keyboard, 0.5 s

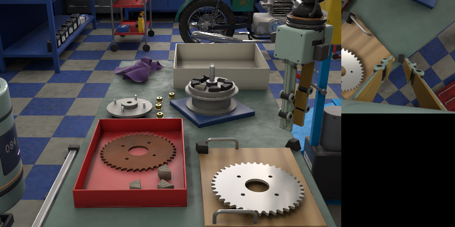R 309 471 1018, -2 100 0, 77 2 64, 38. Camera 561, 0 41 91, 100 1 0

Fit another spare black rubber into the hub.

> d5 w2
